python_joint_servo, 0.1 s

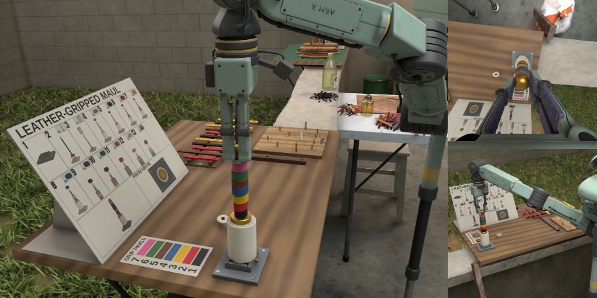R joints -64 124 97 48 60 107 -153, 712 361 242, 0 0 -100, 24 97 0, 27. Torso joints 607. Base. Camera 735 983 492, 0 -92 -38, -100 1 -4
arm.servo_j([-1.118, 2.162, 1.685, 0.844, 1.045, 1.874, -2.674])
arm.gripper.move(0.027)
torso.move(0.607)
base.move(0.000, 0.000, 0.000)

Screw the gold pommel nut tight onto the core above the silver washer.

arm.servo_j([-1.120, 2.152, 1.663, 0.844, 1.064, 1.883, -2.479])
arm.gripper.move(0.017)
